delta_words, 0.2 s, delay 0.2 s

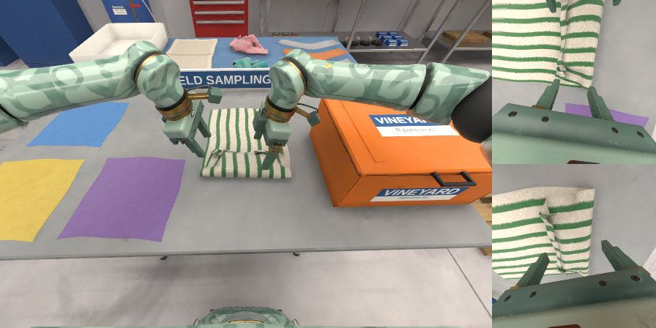R 43 390 359, -22 98 -1, 14 2 -99, 100. L -111 363 358, 24 96 14, -13 17 -98, 53. Base. Head 0 52. Camera 470, 0 78 62, 100 0 0

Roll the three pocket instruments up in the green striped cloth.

R left 9 down 5 near 5 tipnear 2 cw 8 tipleft 1 open 4 L left 1 up 1 near 4 ccw 8 tipright 2 open 2
